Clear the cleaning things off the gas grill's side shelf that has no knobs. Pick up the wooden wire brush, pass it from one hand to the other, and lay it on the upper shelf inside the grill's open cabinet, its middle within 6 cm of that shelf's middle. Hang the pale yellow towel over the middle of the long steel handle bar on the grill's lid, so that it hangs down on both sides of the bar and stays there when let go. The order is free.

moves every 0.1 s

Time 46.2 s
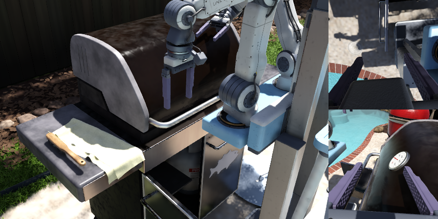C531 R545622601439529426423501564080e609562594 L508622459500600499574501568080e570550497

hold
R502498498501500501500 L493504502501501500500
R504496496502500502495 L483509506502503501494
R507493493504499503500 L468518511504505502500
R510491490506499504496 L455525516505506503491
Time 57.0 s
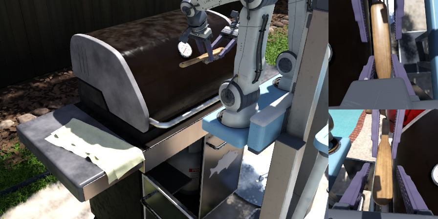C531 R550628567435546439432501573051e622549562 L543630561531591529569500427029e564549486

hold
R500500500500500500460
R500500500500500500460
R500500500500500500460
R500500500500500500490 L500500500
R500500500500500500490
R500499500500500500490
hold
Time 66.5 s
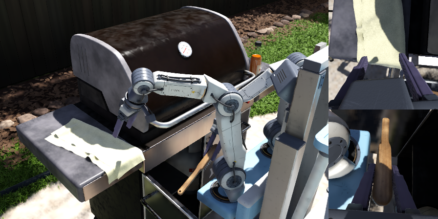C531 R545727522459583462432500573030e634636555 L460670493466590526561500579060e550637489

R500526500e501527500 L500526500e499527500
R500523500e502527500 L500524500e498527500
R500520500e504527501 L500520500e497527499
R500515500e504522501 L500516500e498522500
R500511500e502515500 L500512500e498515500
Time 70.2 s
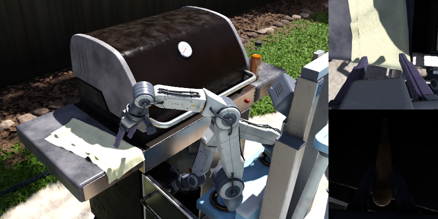C531 R492796555436559550561500579030e560691532 L460682493466590526561500579060e549650489

R468513538507520508500
R472513534507517507500
R477512529506515505500
R483510522504512504500
R488508516503509503500
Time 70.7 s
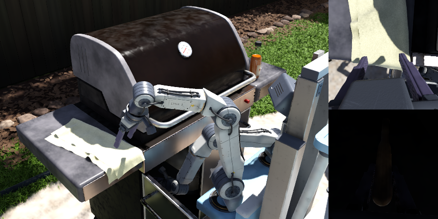C531 R481801568446549568578500562030e551708534 L460682493466590526561500579060e549650489

R493505510
R497502505501502501500
hold
hold
hold
R499501500
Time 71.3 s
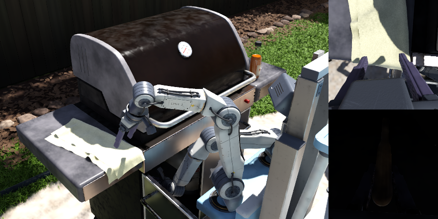C531 R479803571449546573582500557030e550712535 L460682493466590526561500579060e549650489

R499503501
R498505501
R498506501
R499506501
R499507501
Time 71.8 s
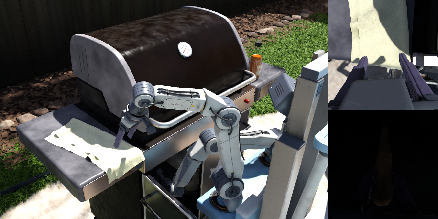C531 R478805572449546572582500557030e550714535 L460682493466590526561500579060e549650489

R499507501
R499507501
R499507501
R500509501
R501500500
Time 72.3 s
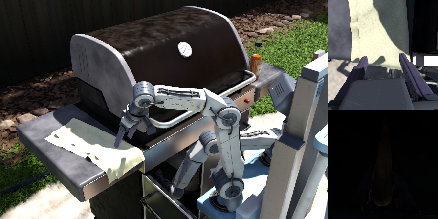C531 R478806572449545573582500557030e549716535 L460682493466590526561500579060e549650489

hold
hold
hold
hold
R500500500500501500500
R501500500500501500522
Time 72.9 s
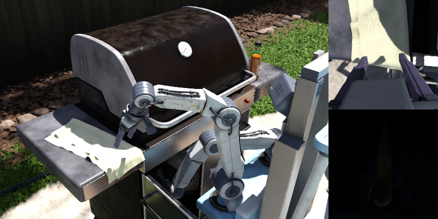C531 R478806572449546573582500558030e549715535 L460682493466590526561500579060e549650489

hold
hold
hold
R503497496
R509491488
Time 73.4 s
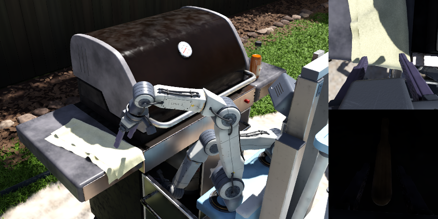C531 R478806572449546573582500557052e549715535 L460682493466590526561500579060e549650489

R517484476499500499500
R525475464499499499500
R529477461496497497500
R528488466492494493500
R525500473488491490500
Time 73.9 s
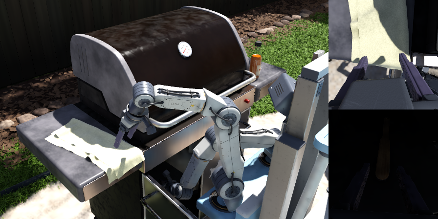C531 R488799559448550569580500560052e555703527 L460682493466590526561500579060e549650489

R523506476486488487500
R525506475486486487500
R527504473486485486500
R529502472488484487500
R528499471489483487500
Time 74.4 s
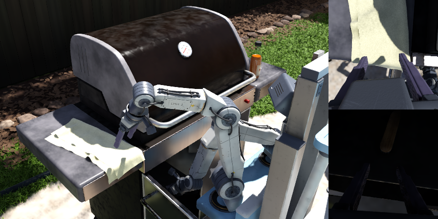C531 R498800548448571547567500574052e562689529 L460682493466590526561500579060e549650489

R528498472491482487500
R527496474492481488500
R527494476494480488500
R527492477495479489500
R526490479496478490500
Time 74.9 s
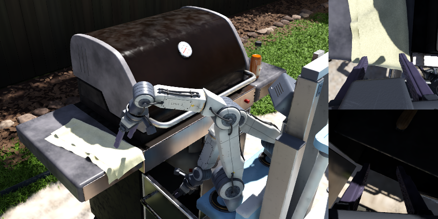C531 R508799537451583527546499589052e569678532 L460682493466590526561500579060e549650489

R525488481497478492500
R523486483498477493500
R522485484499477494500
R521482485500477494500
R521479486500477495500
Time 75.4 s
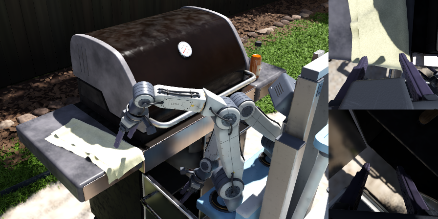C531 R519793529455589507512499599052e577670535 L460682493466590526561500579060e549650489

R521475487500477496500
R522472488499476497500
R520472491499478498500 L500501500
R516476494499483499500 L499503501
R511481496499488500500 L498504501
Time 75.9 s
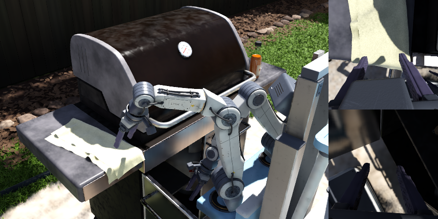C531 R527782524459591492480499598052e588660541 L460682493466590526561500579060e549650489

R508485496499491500500 L498505502
R507486496499492501500 L498506502
R508486497499492500500 L498507502
R511478497499489501500 L496512503
R516466497499484502500 L492520505
